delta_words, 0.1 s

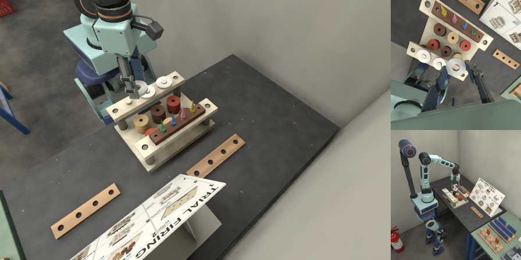R -149 392 401, 0 100 -1, -8 -1 -100, 54. Base. Camera 628, 2 84 54, 100 -3 0

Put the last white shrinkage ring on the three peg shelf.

R left 36 down 20 away 21 tipaway 0 close 9 B500500500
